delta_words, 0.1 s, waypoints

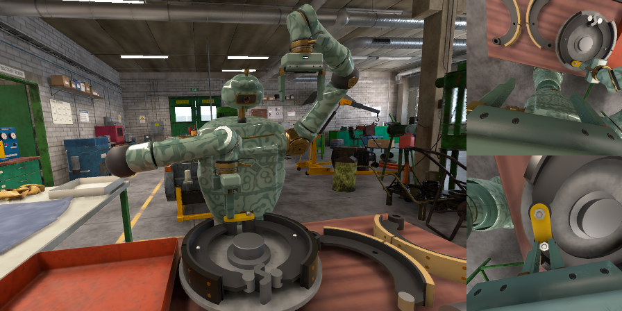R -22 250 602, 0 100 0, 25 0 -97, 17. L 211 -79 666, 0 100 0, -99 0 -14, 110. Base. Camera 358, -1 14 99, 100 4 0

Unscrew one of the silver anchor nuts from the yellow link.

R right 0 ccw 53 close 17 L right 0 tipaway 0 B500500500
